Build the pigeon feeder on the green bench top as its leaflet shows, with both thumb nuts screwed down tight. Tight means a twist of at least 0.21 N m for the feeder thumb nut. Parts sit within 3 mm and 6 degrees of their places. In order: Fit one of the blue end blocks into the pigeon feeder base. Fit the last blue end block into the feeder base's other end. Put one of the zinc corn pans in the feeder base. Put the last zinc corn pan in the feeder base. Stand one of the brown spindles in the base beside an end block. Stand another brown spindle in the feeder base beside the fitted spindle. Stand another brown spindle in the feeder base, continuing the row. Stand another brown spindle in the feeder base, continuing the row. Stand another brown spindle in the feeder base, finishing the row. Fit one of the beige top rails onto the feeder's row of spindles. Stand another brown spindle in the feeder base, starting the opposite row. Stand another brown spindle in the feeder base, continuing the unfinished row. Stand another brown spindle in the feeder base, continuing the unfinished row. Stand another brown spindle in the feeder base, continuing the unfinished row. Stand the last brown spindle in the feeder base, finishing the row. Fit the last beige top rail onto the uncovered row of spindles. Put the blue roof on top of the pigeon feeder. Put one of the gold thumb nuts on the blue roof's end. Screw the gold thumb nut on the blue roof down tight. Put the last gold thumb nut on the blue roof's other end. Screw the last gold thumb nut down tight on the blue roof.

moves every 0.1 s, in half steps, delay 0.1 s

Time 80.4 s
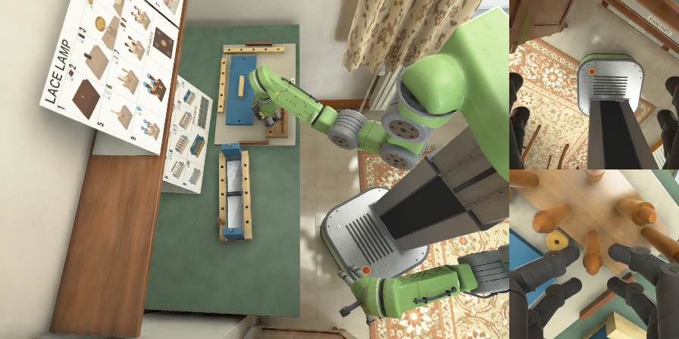C570 R490785402500600500567500426025t518480646i518521646m482521646r482479646e558732363 L557761242500600500454500589126t518574647i518426647m482426647r482574647e631726259

hold
hold
Rt500503500i500496500m500495500r500505500
hold
Rt500503500i500496500
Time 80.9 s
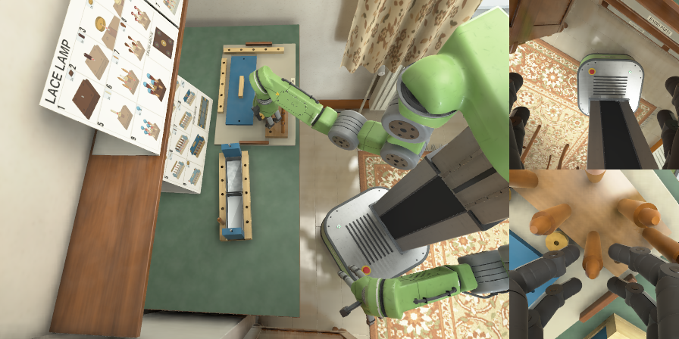C570 R490785402500600500567500426024t518480646i518521646m482520646r482480646e559733363 L557761242500600500454500589126t518574647i518426647m482426647r482574647e631726259

Rt500503501i500496500m500495500r500505500
Rt500503501i500496500m500495500r500505500
Rt500504500i500496500m500495500r500505500
Rt500505500i500495500m500495500r500505500
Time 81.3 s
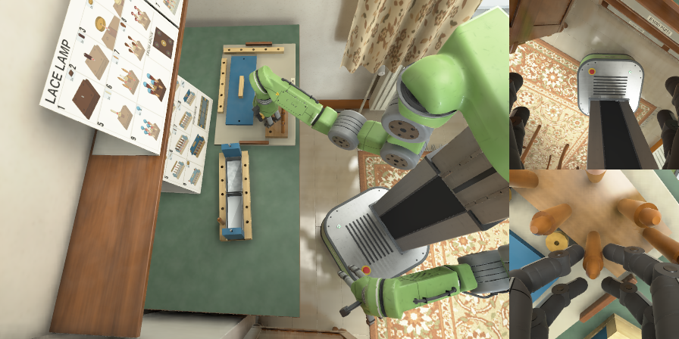C570 R490785402500600500567500426015t518484647i518516646m482514647r482486647e559733363 L557761242500600500454500589126t518574647i518426647m482426647r482574647e631726259

Rt500501500i500501500m500495500r500505500
Rm500495500r500505500
Rt500499499i500500499m500495500r500505500
Rt500503499i500496499m500499499r500501499
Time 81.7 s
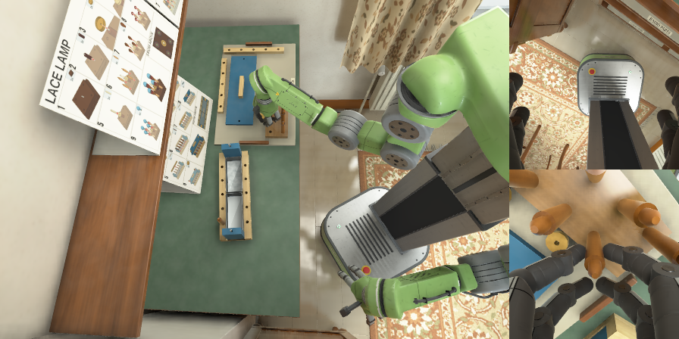C570 R490785402500600500567500426014t518486647i518516647m482508647r482492647e559733363 L557761242500600500454500589126t518574647i518426647m482426647r482574647e631726259

hold
hold
hold
hold
hold
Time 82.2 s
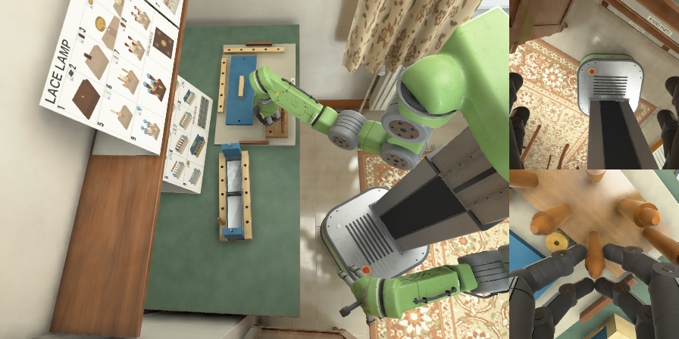C570 R490785402500600500567500426013t518486647i518515647m482507646r482492646e559733363 L557761242500600500454500589126t518574647i518426647m482426647r482574647e631726259

R506500499
hold
hold
hold
R506492499
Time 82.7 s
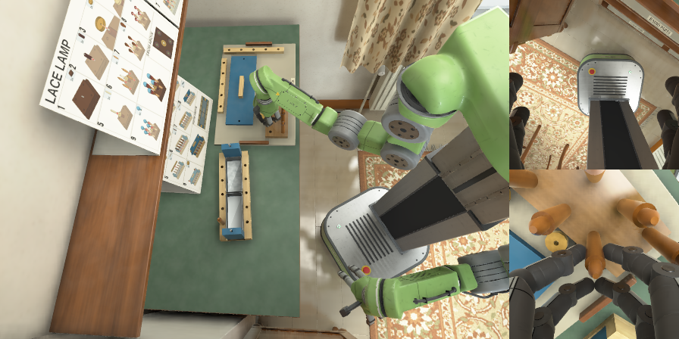C570 R490785402500600500567500426013t518486647i518515647m482507646r482492646e559733363 L557761242500600500454500589126t518574647i518426647m482426647r482574647e631726259

R506482499
R504476500
R504474498500502500500
R501464494500504500500
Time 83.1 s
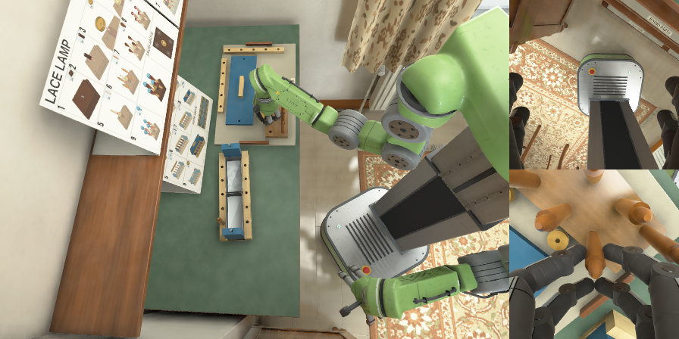C570 R490781402500600500567501426013t518486647i518515647m482507646r482492646e559731363 L557761242500600500454500589126t518574647i518426647m482426647r482574647e631726259

R494452482499506502500
R479442454499516502500
R465444424500528504500
R449454400500538504500
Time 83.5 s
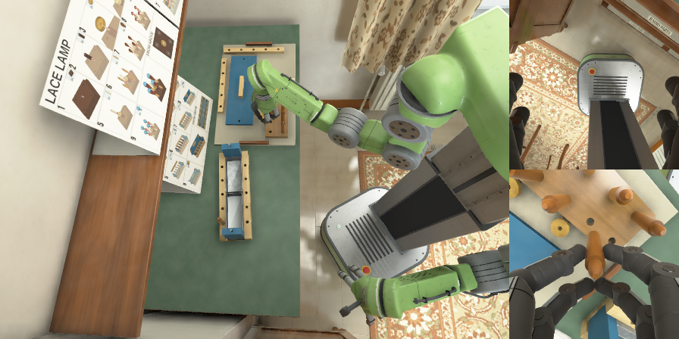C570 R488773398499600500563501422013t518486647i518515647m482507646r482492646e558728362 L557761242500600500454500589126t518574647i518426647m482426647r482574647e631726259

R443468387499544506500
R437478381496546507500
R437486381496548507500
R434492382494548506500
